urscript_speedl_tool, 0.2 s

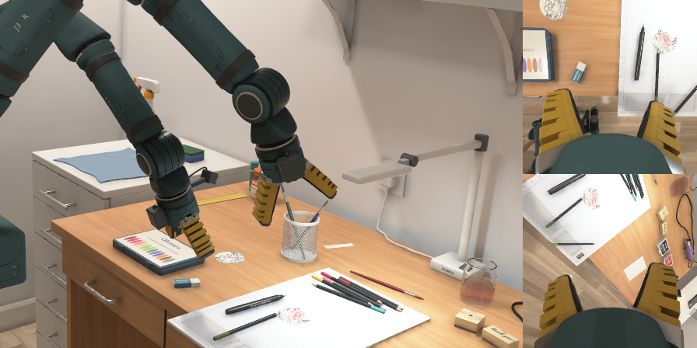R 84 390 1103, 36 93 11, 89 -37 27, 80. L -97 540 1282, 30 93 20, 56 0 -83, 80. Camera 672, 2 29 96, 100 -7 0

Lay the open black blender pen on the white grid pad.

halt
